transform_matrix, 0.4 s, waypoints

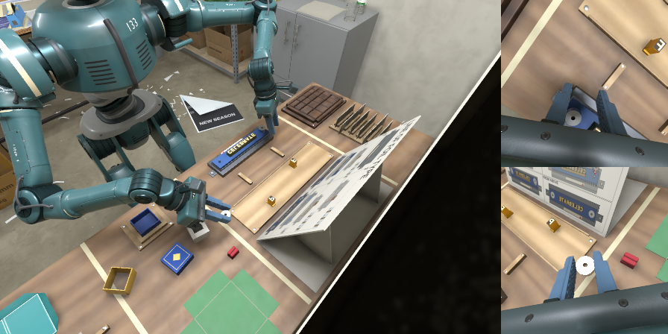R 563 -51 931, 51 57 -64, 74 -67 0, 25. L 430 302 918, 23 10 -97, 42 -91 1, 36. Base. Camera 855 -267 1534, -44 47 -76, 73 69 0
right matrix: 0.436 0.738 0.515 0.563 0.474 -0.674 0.566 -0.051 0.765 -0.003 -0.644 0.931; gripper: 0.025
left matrix: 0.875 0.424 0.235 0.430 0.413 -0.905 0.098 0.302 0.254 0.011 -0.967 0.918; gripper: 0.036
base: 0.000 0.000 0.000

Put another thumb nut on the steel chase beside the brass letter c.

right matrix: 0.367 0.823 0.433 0.466 0.526 -0.568 0.633 0.003 0.767 -0.005 -0.642 0.929; gripper: 0.000
left matrix: 0.387 0.922 0.014 0.395 0.921 -0.388 0.036 0.291 0.039 -0.001 -0.999 0.914
base: -0.001 0.000 0.000
